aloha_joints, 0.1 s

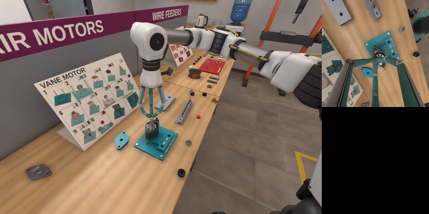R joints 99 62 -86 97 -87 98 116, 516 -298 977, 0 0 -100, -17 99 0, 0, tips 0 -5 199, 5 3 199, -7 4 199. Torso joints 312. Base. Camera 463 168 1377, 3 -79 -61, -100 -6 4
[1.722, 1.079, -1.498, 1.701, -1.516, 1.715, 2.028, 0.00, 0.000, -0.005, 0.199, 0.005, 0.003, 0.199, -0.007, 0.004, 0.199, 0.312, 0.000, 0.000, 0.000]

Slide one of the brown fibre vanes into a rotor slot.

[1.718, 1.081, -1.499, 1.704, -1.519, 1.709, 2.027, 0.00, 0.000, 0.000, 0.197, -0.002, -0.001, 0.196, 0.001, 0.000, 0.196, 0.312, 0.000, 0.000, 0.000]
